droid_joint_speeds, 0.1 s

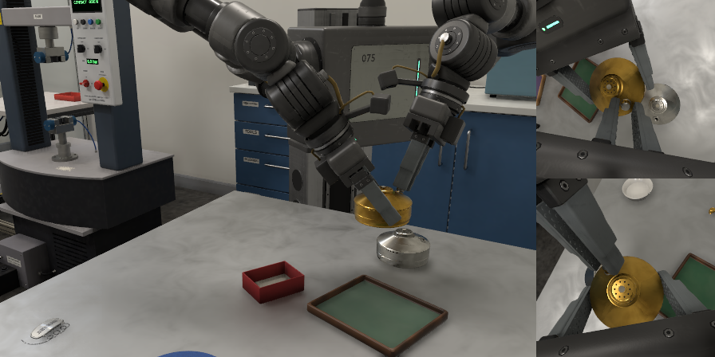R joints -39 127 25 120 -20 18 90, 502 -281 112, 25 56 -79, 91 -41 0, 84. L joints 106 -22 -89 54 -69 20 29, 501 -245 142, -1 -42 -91, -58 74 -34, 18. Torso joints 641. Base. Camera 1075 -723 374, -87 39 -30, 41 91 -1

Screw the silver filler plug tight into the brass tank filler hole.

[-0.01, 0.00, 0.00, 0.00, 0.00, -0.01, 0.00, 0.33, 0.03, -0.02, -0.04, -0.03, 0.02, 0.05, 2.14, 0.84, 0.003, 0.000, 0.000, 0.00]
